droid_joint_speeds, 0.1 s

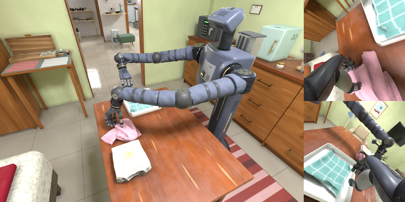R joints 74 29 -57 56 112 -92 -75, 607 -146 128, -4 19 -98, -20 96 20, 22, tips 15 28 124, 21 65 125, 4 65 125, -12 66 122, -28 68 109. L joints 85 11 -88 40 84 -70 -28, 705 125 52, -8 41 -91, -56 74 39, 46, tips 15 -16 124, 21 -76 125, 4 -77 125, -13 -78 122, -28 -81 110. Torso joints 570. Base. Camera 645 762 679, -17 -78 -60, -98 22 0

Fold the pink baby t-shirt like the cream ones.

[0.00, 0.00, 0.00, 0.00, 0.00, 0.00, 0.00, 0.77, 0.000, 0.000, 0.000, 0.000, 0.000, 0.000, 0.000, 0.000, 0.000, 0.000, 0.000, 0.000, 0.000, 0.000, 0.000, 0.00, 0.00, 0.00, 0.00, 0.00, 0.00, 0.00, 0.60, 0.000, -0.012, 0.000, 0.000, 0.000, 0.000, 0.000, 0.017, 0.000, 0.000, 0.025, 0.000, 0.000, 0.012, 0.000, 0.000, 0.000, 0.000, 0.00]
